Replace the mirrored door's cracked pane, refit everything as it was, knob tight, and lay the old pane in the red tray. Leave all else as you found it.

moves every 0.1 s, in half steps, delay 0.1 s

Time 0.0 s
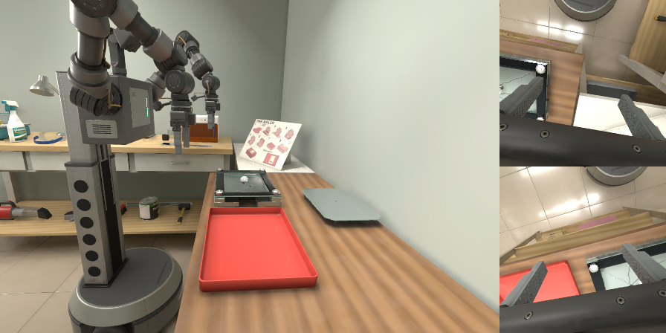C515 R442539445500600500494500600110e405435407 L450530552500600500494500600110e411424593

hold
R500506500 L500506500
R500520500e500518500 L500520500e500518500
R500534500e500536500 L500534500e500536500
R500542500e497544500 L500542500e496544501
R500534500e497536500 L500534500e496536501
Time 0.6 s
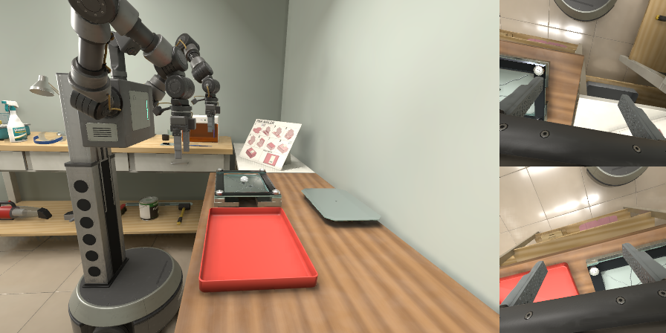C515 R442544445500600500494500600110e405438407 L450535552500600500494500600110e412427593

R499520501e499522501 L499520501e497522500
hold
hold
hold
hold
hold
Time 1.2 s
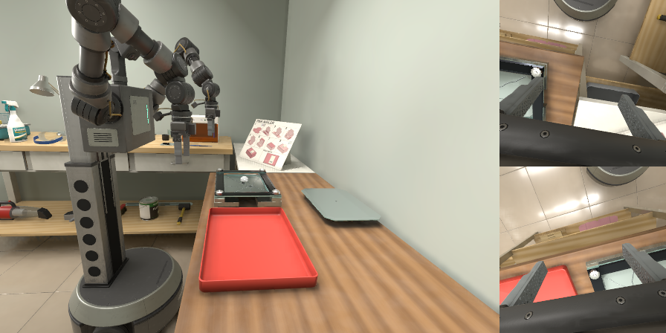C515 R442547445500600500494500600110e404443407 L450538553500600500494500600110e411432593

R500500497
R502498496501500499500
R503496492502498496500
R505492485503498494500
R507490478503496492500e473500479
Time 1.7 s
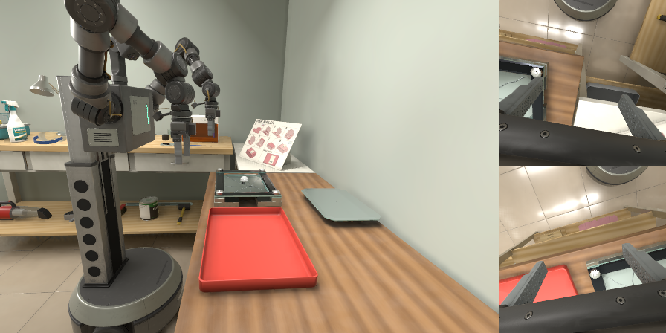C515 R443547444501600501494499600110e404444406 L450538553500600500494500600110e411432593

R510488472505496490500e466500474
R511486468505494487500e459502470
R512486462506494486500e452510462
R513486458506492483500e447514457
R512486454508492482500e441520453
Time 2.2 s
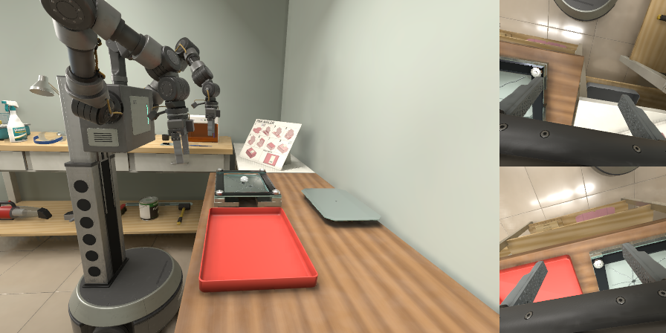C515 R445544437510599505490496599110e395444399 L450538553500600500494500600110e411432593

R512486454508490479500e437526449
R511490455508488479500e436536448
R512494457508486476500e436544448
R510500458507484475500e434554446
R512504462507480472500e437564446
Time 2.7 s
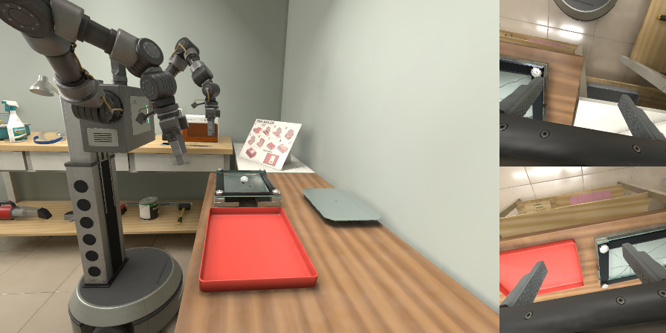C515 R448541426526596514479492597110e379452387 L450538553500600500494500600110e411432593

R513510469507478472500e444574448
R518514478507476472500
R523518490506474471500
R527522503504472469500e474600459
R530524516502468466500e483608464
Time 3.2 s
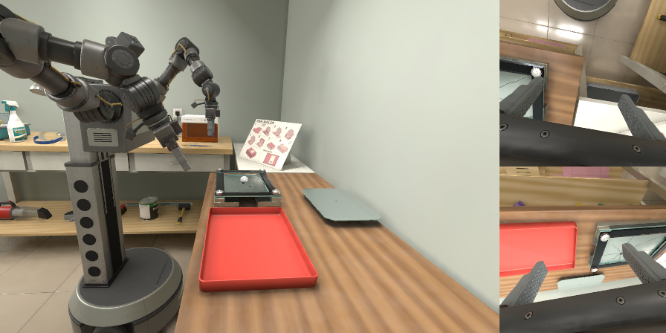C515 R452544419544586526459493591110e366471374 L450538552500600500494500600110e411432593

R537526529500466465500e503612473
R543524544497462464500e515608478 L500500500
R550520563496460463500e535606487
R555514578492456461500
R555508590489454458500e565590506 Le501500501
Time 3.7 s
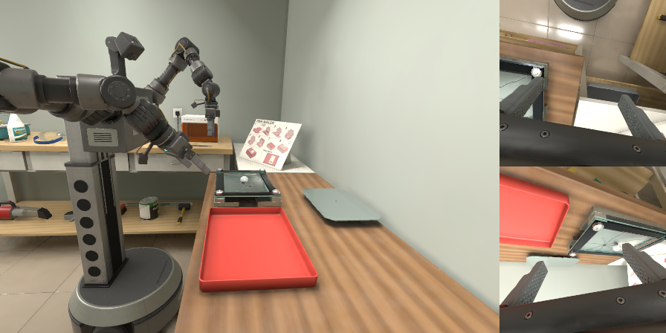C515 R461550427557571542434510574110e367497368 L450538552500600500494500600110e411432593

R558502602485454457500e577580513
R556492614482452454500e588560522
R554484624478450452500e599548531
R548474630475450452500e602534537
R539470629471450451500e606514544
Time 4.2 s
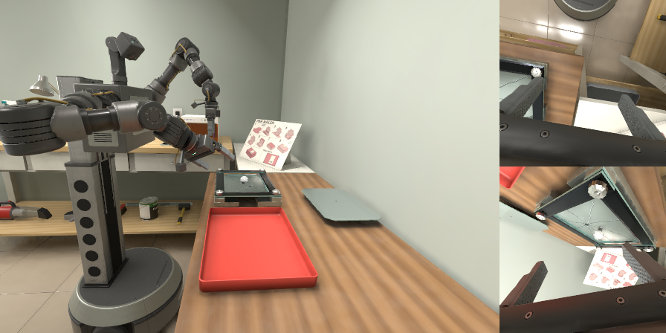C515 R475550453560556558420545539110e387516372 L450538552500600500494500600110e411432593

R532470627467452452500e605498547
R526476617461454452500e602480553
R519482604457456456500e595466557
R513492588452458460500e587452559
R512502570447462462500e580444557
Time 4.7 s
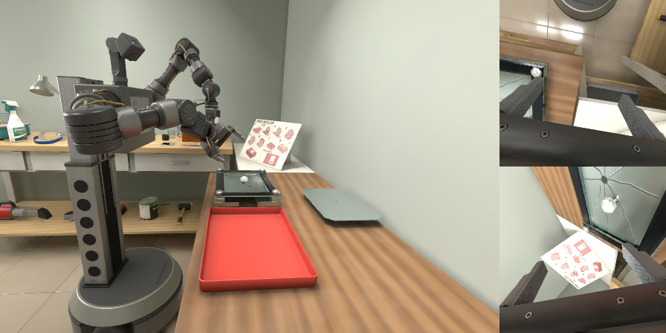C515 R484544482555551565439579490110e413514384 L450538553500600500494500600110e411432593

R513510547444468465500e570436558
R514514528441472468500e557428556
R515514508440476470500e544426552
R519508491439478472500e537422553
R524502478440480473500e529422552
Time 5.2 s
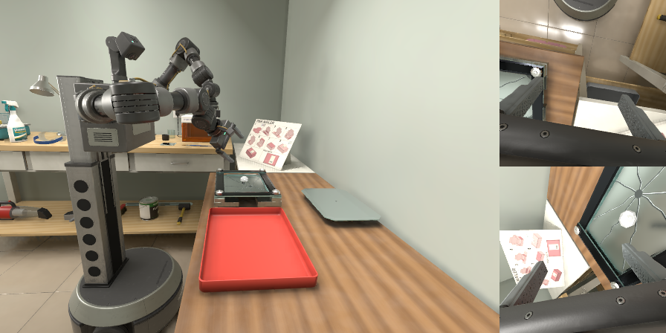C515 R487546493555565553472574438110e429499398 L450538553500600500494500600110e412432593

R527496470442484475500e521422546
R527490464445486475500e515426546
R526482460447488478500e509430543
R526478460451490479500e505436541
R524476461457492482500e500442535
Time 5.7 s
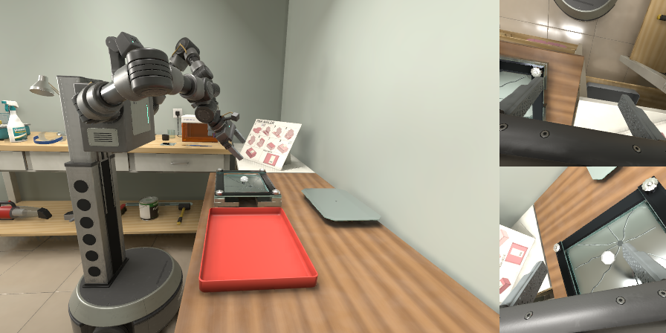C515 R493544486564572527496538408110e434480409 L450538553500600500494500600110e412432593

R521474464461494484500e497448530
R517474468467494487500e496456525
R514476471474496489500e496464522
R511480476479498492500e496472517
R508484482485498492500e497480511
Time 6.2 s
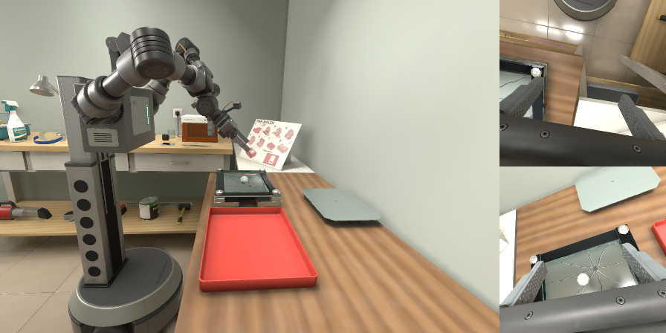C515 R498538477572569509505508400110e433469416 L450538553500600500494500600110e411432593

R505492490490500495500
hold
hold
R500498500
B500500496
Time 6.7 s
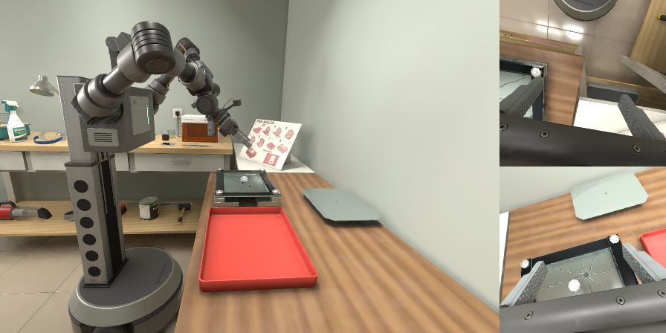C515 R500536475574567504505500400110e433466418 L450538553500600500494500600110e412432593

B500500489
B500500480
B500500471
R499502496 L500500497 B500500462
B500500454
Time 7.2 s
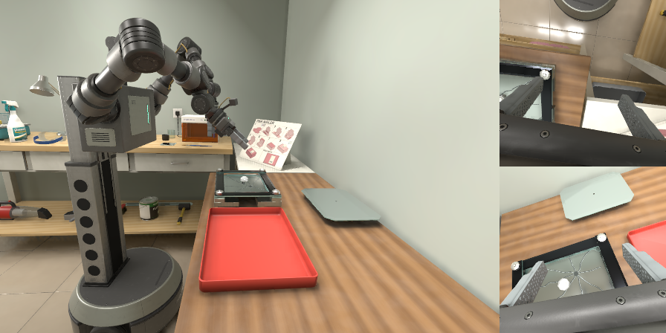C515 R496536465574567499499500400110e428466413 L451538546500600500501500600110e415432590

R497500497 L500500497 B500500447
B500500440
R499498499 B500500434
L499498499 B500500428
B500500424
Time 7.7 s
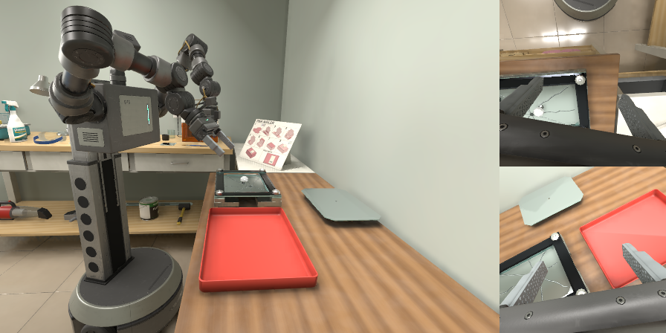C515 R480536433573567484478500402110e403466397 L453538521500600500522500598110e426432573

R499500499 B500500420
B500500416
B500500414
B500500413
B500500414
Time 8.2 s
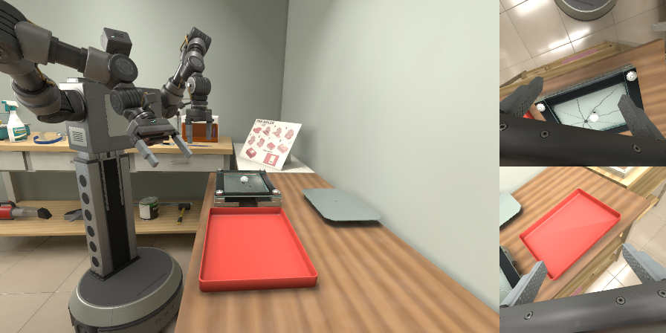C515 R446536395565567463450500413110e363466384 L446538487500600500549500587110e436432546

B500500414
B500500417
B500500419
B500500421
B500500427
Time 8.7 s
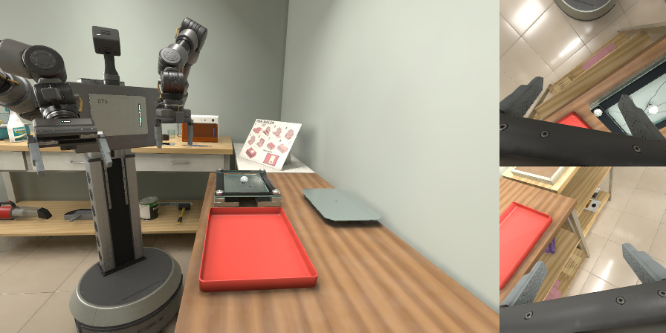C515 R402536369551567446427500432110e319466383 L430538457500600500573500568110e437432515

B500500432
B500500438
B500500444
B500500452
R501500501 L501500501 B500500460
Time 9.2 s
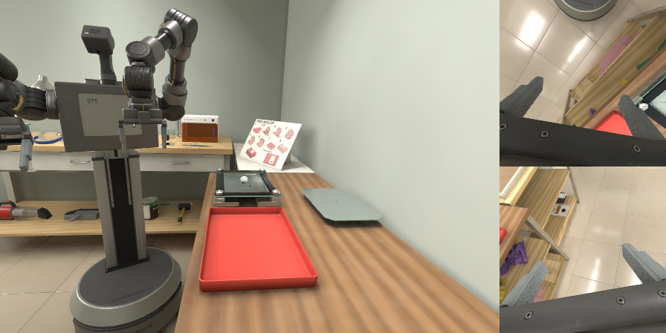C515 R364536359537567435413500451110e285466392 L411538438500600500587500550110e431432492

R504500502 B500500468
B500500476
B500500485
R504498502 L503500503
B505500499
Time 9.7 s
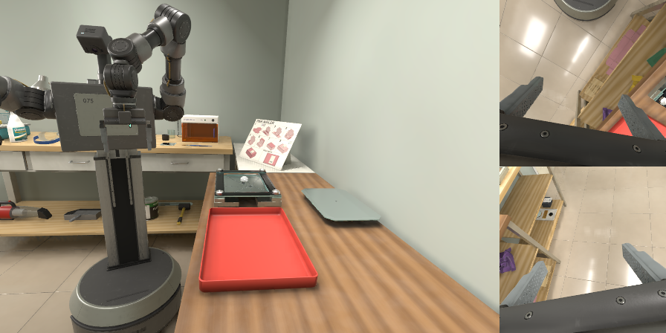C515 R349536357531567432409500459110e272466398 L403538432500600500591500541110e427432482

B513500501
B524500501
R502506493 B534500500
B543500500
B550500500
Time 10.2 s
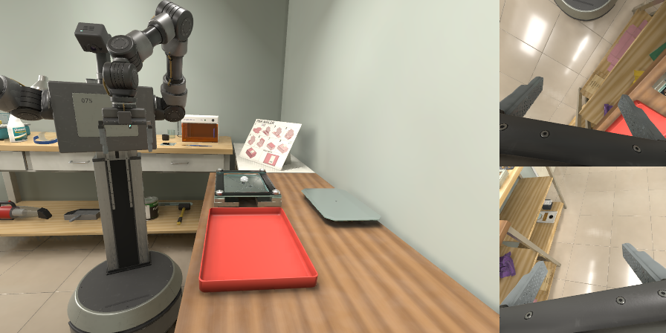C515 R353536348531567432409500459110e275466391 L408538422500600500591500541110e431432474

B557500500
B563500500
B567500500
B570500500
B572500500
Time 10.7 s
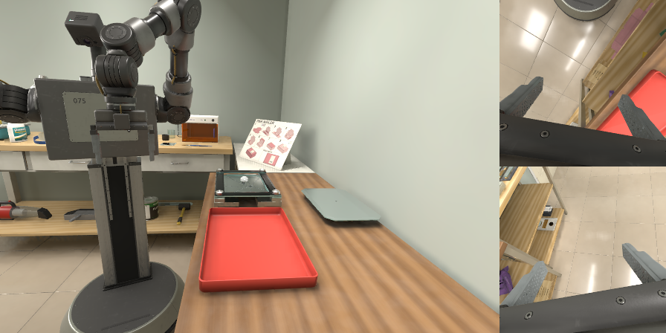C515 R367536319531567432409500459110e288466363 L421538393500600500591500541110e444432447

B573500500
B570500500
B567500500
B563500500
B558500500
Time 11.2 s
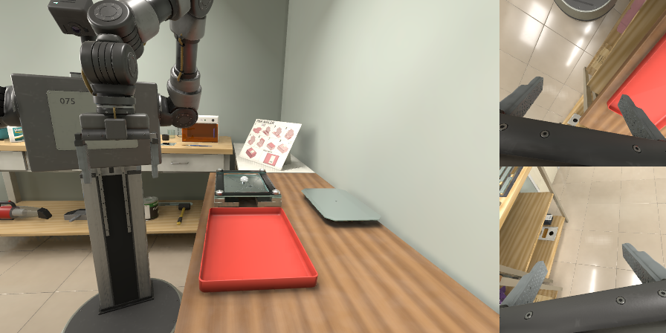C515 R382537285531567432409500459110e303466329 L436538359500600500591500541110e459432413

B551500500
B543500501
B534500500
B525500500
B515500500
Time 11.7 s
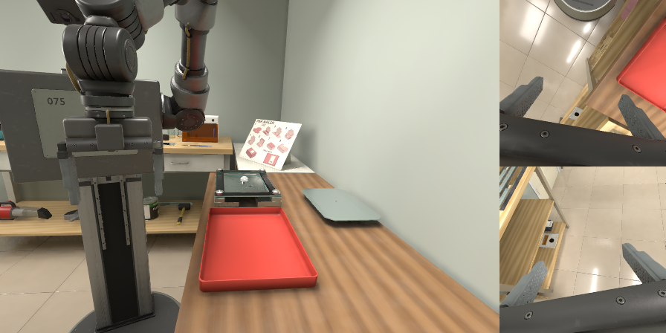C515 R392537263530567432409500459110e314466306 L446538338500600500591500541110e469432390

B506500501
B500500505
B499500512
B500500521
R504500499 B501500529
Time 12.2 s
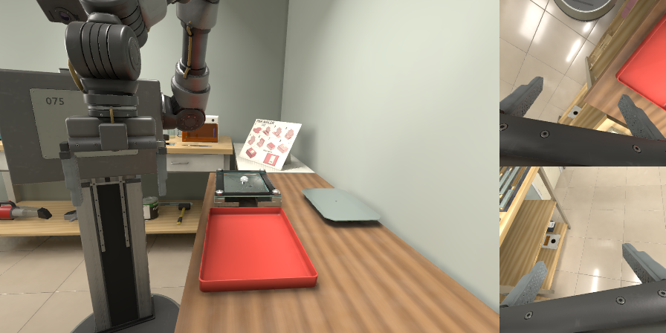C515 R396536262532567433410500457110e317466302 L448538338500600500590500543110e471432388

L504502499 B501500537
B501500544
R503498503 B501500551
R501498504500498500500 B501500557
L501500501 B501500563
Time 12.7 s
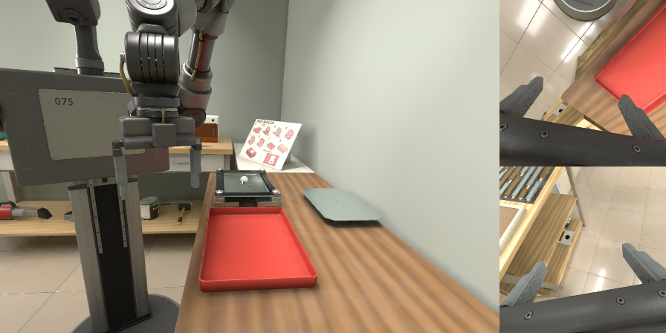C515 R422536266542567439417500444110e336466294 L462538349500600500582500557110e477432400

B501500568
R503500500 L501500501 B501500574
B501500578
B501500580
B502500583
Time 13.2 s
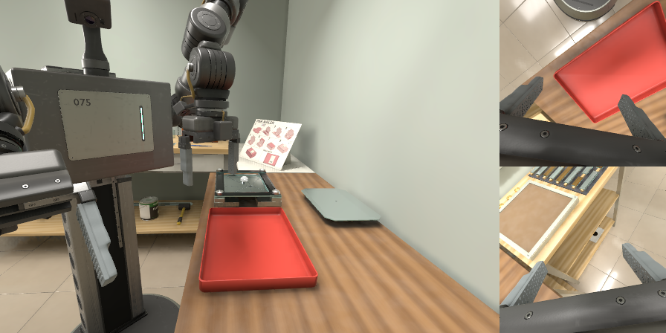C515 R464536281557567452435500424110e371466286 L481538372500600500565500576110e482432425

B502500586
B501500587
L501500501 B501500587
B502500587
B502500586
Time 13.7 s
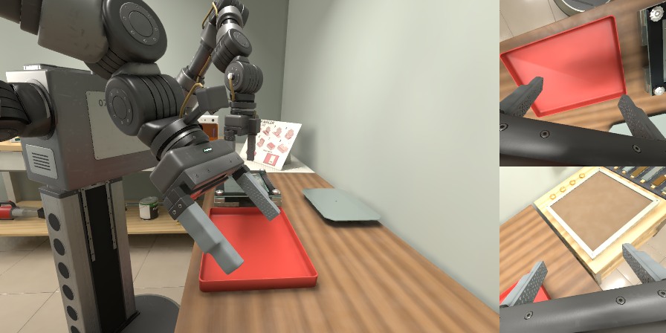C515 R506536313569567472462500408110e417466289 L495538405500600500539500592110e479432455

B501500584
B501500582
B502500579
B502500575
B501500571
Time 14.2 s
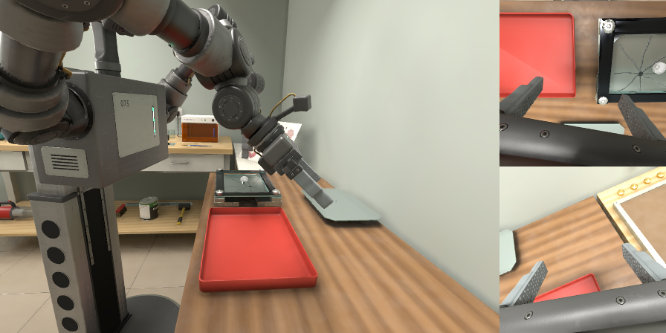C515 R535536354574567493491500400110e457466305 L498538438500600500510500600110e468432482

B501500565
B501500558
R497498497 B501500552
L500500497 B501500546
B501500539
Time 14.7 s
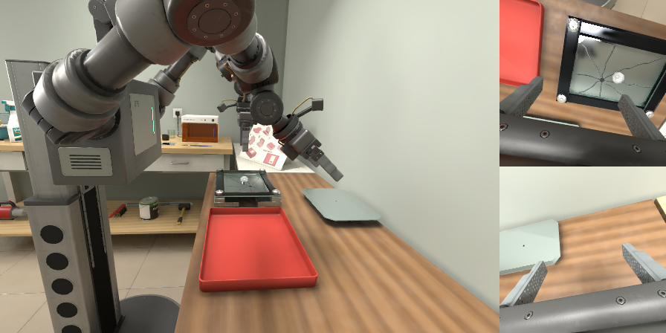C515 R548536389574567509512500401110e484466325 L494538463500600500488500599110e454432500

B500500531
R499500499 B500500523
B500500515
R499500496 L499498496 B501500507
R500500497500502500500
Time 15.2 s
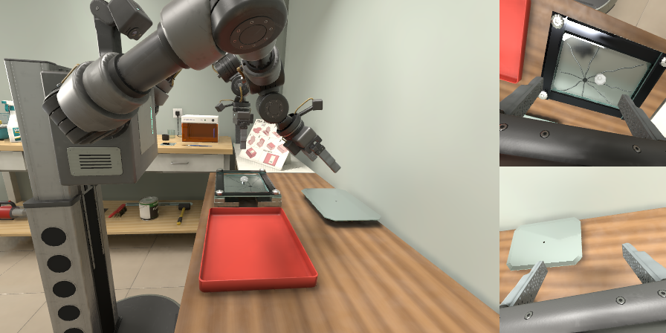C515 R551536404573567516521500402110e494466336 L490538473500600500479500598110e447432507

R500500497
hold
hold
hold
R500500500
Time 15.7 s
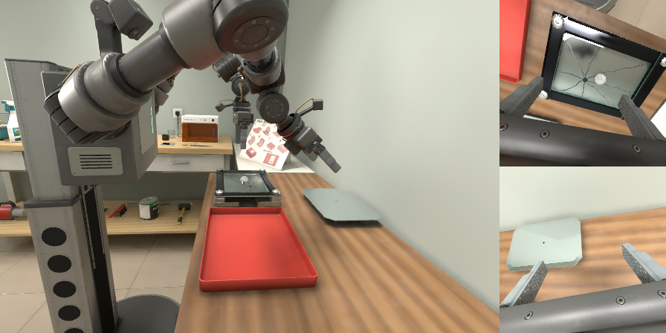C515 R552536403573567515521500402110e495466337 L490538472500600500479500598110e447432507

hold
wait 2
R488502519500496500460 L489504518500494503460e503506527
R477504543500490503460 L480510540498486507460e506516560
R461510576498482504460 L464516571495472513460e507534605
R450512602497472508460 L453522594492456518460e504552640
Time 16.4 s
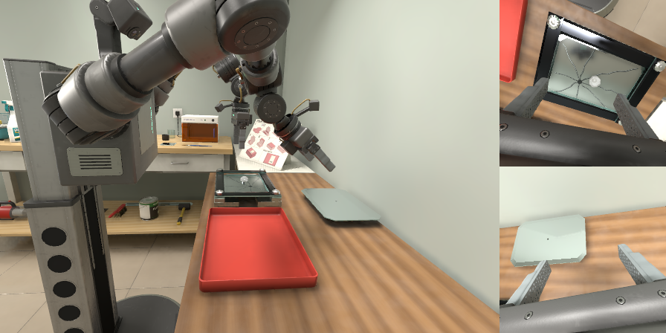C515 R549537408571568518525501403092e496465339 L488539477497600499473500596089e447433512

R435516622495462510470 L444526608488442522472e491572668
R430516629494454511500 L441528611485432525500e473588679
R426518630494448511500 L441528608480428526500e450598673
R426516630492444512500 L443532604478426526500e429610668
R423518630491442511500 L449544601474426521500e406624659
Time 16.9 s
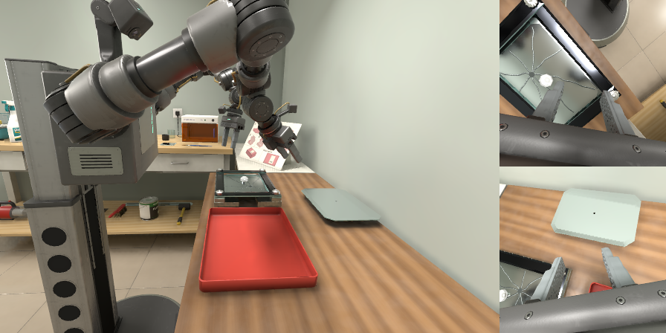C515 R533541438555574538557500418054e500465354 L475546503483597481428501569054e443451551

R425516631490440512500 L452556598472428517500e392628639
R425518628488442511500 L461570582475436512500e396626609
R426522624490444509500 L470576562480448508500e413608574
R425534620490446507500 L483568535486466505500
R433544613488452505500 L495548515493480501500
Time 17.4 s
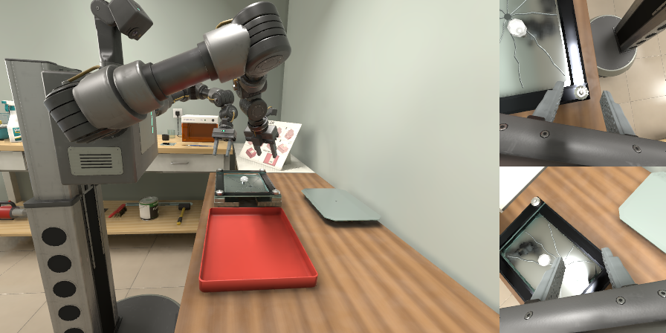C515 R515546470526583550589500454054e502469374 L465561523489588453403500522054e420481582

R442560596490458504500 L501526501
R456568576493468504500 L500510500500498500500
R471566545496478501500
R485550519497486500500
R497528503500494500500
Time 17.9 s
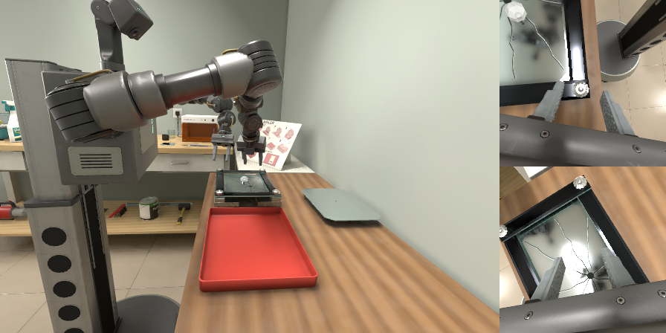C515 R504561490509587549598500482054e502479396 L465566524491586451401500517054e416487585

hold
hold
hold
L500500500
R499512499 L500504497
R499534499 L499514490
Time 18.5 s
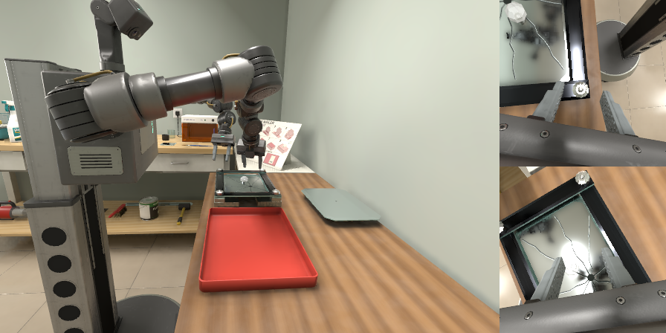C515 R504563490508587549599500483054e503481397 L465566524491587451401500517054e416487585

R499550499e504528507 L498526489
R501548501 L498536489
R500538500 L498542491
R499528501 L497544494e511530501
R500520500 L500536497e505530506
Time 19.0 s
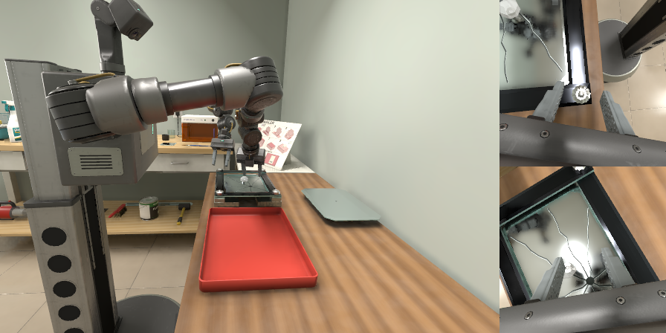C515 R504572490508587549599500483054e503487399 L464572522491587451401500517054e418490585

R500522500 L501520499
R500524500
hold
hold
R500524500
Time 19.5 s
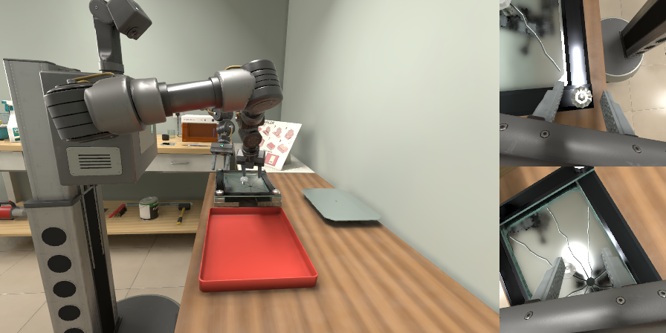C515 R503573490507586551599501483054e504489398 L464577521492587451401500517054e420494585

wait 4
L504502504
hold
hold
hold
L503502503500498500460
L503502503500498500460
